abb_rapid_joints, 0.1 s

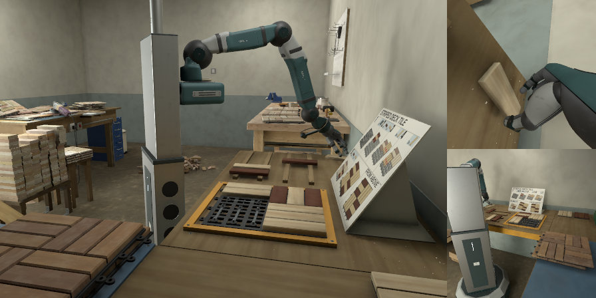R joints 14 69 92 -32 -51, 677 -168 35, 25 -55 -80, 91 42 0, 35, tips 15 12 124, 15 82 125, 6 44 74. Torso joints 806. Base. Camera -356 -1254 366, 38 90 -22, 92 -39 0
MoveAbsJ [13.7,69.3,92.0,-31.6,-51.5], vmax, fine, tool0;
g_MoveTo 35.4;
Set_thumb [15.0,12.3,124.5];
Set_index [15.0,81.7,125.3];
Set_middle [6.4,43.6,74.2];
Set_torso [806.0];
Set_base [0.0,0.0,0.0];

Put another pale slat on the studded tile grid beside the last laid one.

MoveAbsJ [13.4,69.8,92.2,-33.4,-52.9], vmax, fine, tool0;
g_MoveTo 35.7;
Set_thumb [15.4,12.6,124.7];
Set_index [15.0,81.3,125.3];
Set_middle [6.3,43.7,73.8];
Set_base [0.2,0.0,0.0];
